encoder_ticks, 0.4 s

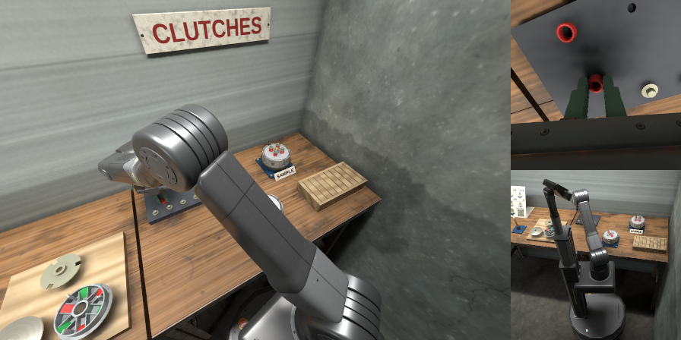R joints -111 55 58 0 67 47, -110 617 892, 0 0 -100, 90 -44 0, 17. Torso joints 432. Base. Head 50 45. Camera -120 66 1476, 46 54 -71, 77 -64 0
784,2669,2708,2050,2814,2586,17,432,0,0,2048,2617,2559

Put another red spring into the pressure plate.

787,2640,2713,2050,2839,2594,0,432,0,0,2048,2617,2558
